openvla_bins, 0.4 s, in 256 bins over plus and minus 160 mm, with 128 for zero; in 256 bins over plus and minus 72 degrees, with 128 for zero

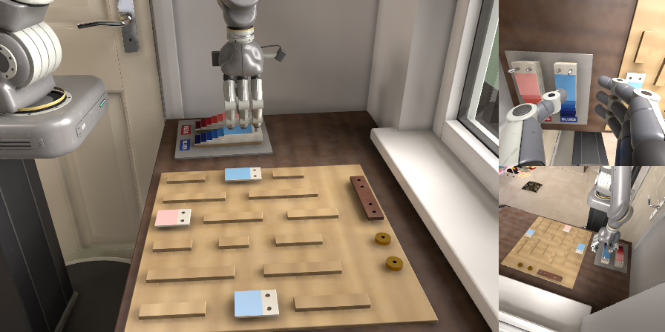R -16 -126 1105, 2 86 50, 7 50 -86, 52, tips 0 -39 176, 30 37 178, 0 36 178, -30 37 178. Camera 548, -2 -87 -50

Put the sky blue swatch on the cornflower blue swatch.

129 173 65 128 130 129 87 128 128 128 128 128 128 128 128 128 128 128 128
